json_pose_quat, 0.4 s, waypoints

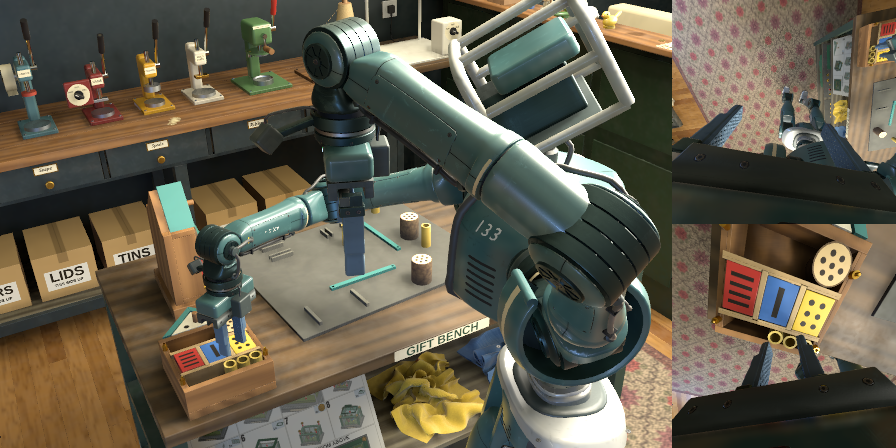R 532 -149 115, 0 1 -100, -57 -82 -1, 35. L 328 229 535, 0 0 -100, 0 -100 0, 110. Base. Camera 370 937 935, -3 -88 -48, -100 7 -5
{"right": {"position": [0.532, -0.149, 0.115], "rotation": [0.004, -0.954, 0.300, 0.002], "gripper": 0.035}, "left": {"position": [0.328, 0.229, 0.535], "rotation": [0.001, 1.000, 0.000, 0.000], "gripper": 0.110}, "base": [0.000, 0.000, 0.000]}

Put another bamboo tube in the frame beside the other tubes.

{"right": {"position": [0.420, -0.269, 0.122], "rotation": [0.004, -0.984, 0.176, 0.005]}, "left": {"position": [0.327, 0.228, 0.535]}}
